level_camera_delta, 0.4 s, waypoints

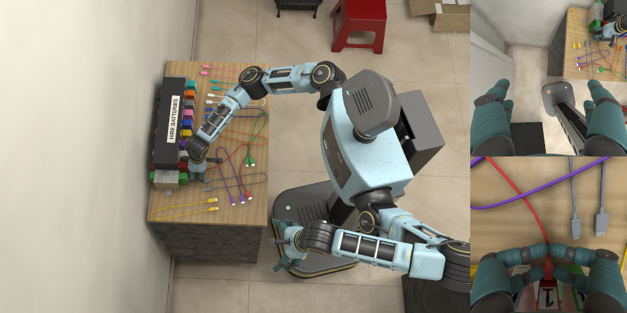R -162 1620 645, -7 100 0, -4 0 -100, 0, tips 19 -8 107, 19 7 107, -19 12 108, -19 -13 108. L 119 1281 282, -33 93 14, -1 -15 99, 112, tips 19 66 131, 19 -66 131, -19 -66 131, -19 66 131. Base. Camera 2435, -1 92 40, 100 1 0

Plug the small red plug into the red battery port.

R502498500500500499514t500493502i500508502m500504502r500499501 L499500500500500500500 B500500500
